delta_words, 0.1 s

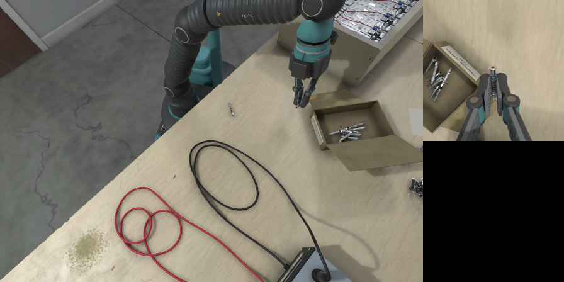R 179 505 350, 4 97 -25, -77 19 61, 5. Camera 592, -9 90 43, 100 10 0

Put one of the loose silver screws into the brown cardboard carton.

R right 41 down 10 near 21 tipnear 3 ccw 9 tipleft 1 close 5
